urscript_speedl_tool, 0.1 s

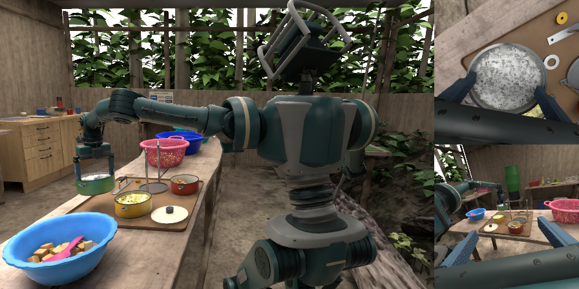R 341 112 1196, -96 7 -26, -26 -8 96, 110. L -461 315 901, 0 100 0, 71 0 71, 108. Base. Camera 459, 0 20 98, 100 -2 0

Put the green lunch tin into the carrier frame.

speedl(in_tool([0.000, 0.000, 0.000, 0.00, 0.00, 0.00]), a=5) # right
rq_move(0) # right
speedl(in_tool([0.007, 0.038, -0.215, 0.00, 0.00, 0.00]), a=5) # left
rq_move(0) # left
set_base([0.000, 0.000, 0.00])
